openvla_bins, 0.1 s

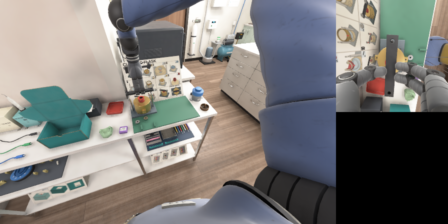R -170 -127 674, -1 69 73, 31 69 -65, 18, tips 0 -24 160, 15 16 160, -15 16 161. Camera 559, 0 -71 -71

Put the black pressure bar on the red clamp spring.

127 128 128 128 128 128 5 128 128 128 128 128 128 128 128 128
